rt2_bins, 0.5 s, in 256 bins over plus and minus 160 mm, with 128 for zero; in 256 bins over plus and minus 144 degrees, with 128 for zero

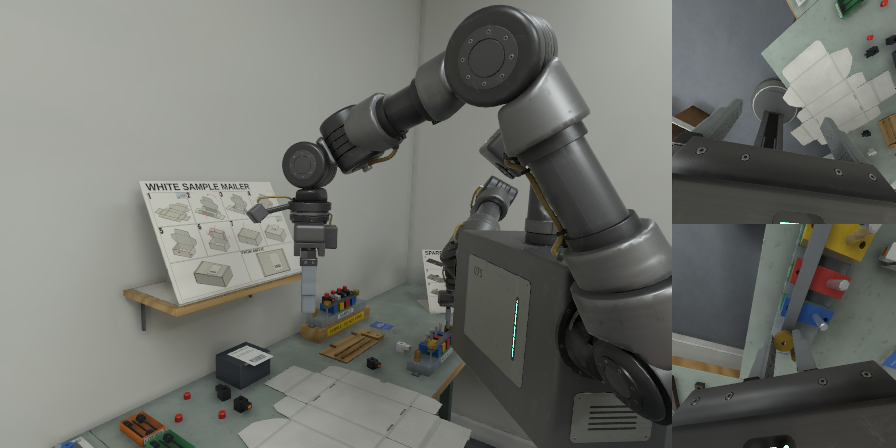R -79 -681 85, 0 0 -100, 99 -16 0, 24. L 457 9 412, 0 0 -100, 0 -100 0, 110. Camera 467 640 605, -8 -99 -12, -100 8 3

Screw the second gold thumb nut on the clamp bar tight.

0 128 128 128 128 128 180 171 128 128 128 128 128 128 0
